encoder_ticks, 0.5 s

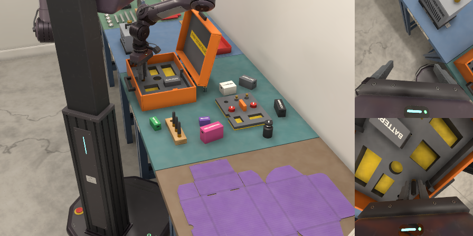R joints 47 18 -103 90 -62 -40 72, 270 -19 860, 0 0 -100, -100 9 0, 21. L joints -22 -9 38 119 -62 -68 26, 338 337 969, 34 0 -94, 0 -100 0, 110. Torso joints 944. Base. Camera -1229 -908 1817, 74 36 -57, 42 -91 -3
2586,2249,876,3075,1348,1589,2865,21,1795,1948,2481,3398,1340,1270,2341,110,944,0,0,2048

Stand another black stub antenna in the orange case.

2607,2262,915,3146,1254,1585,2942,28,1795,1949,2481,3398,1340,1270,2341,110,944,0,0,2048
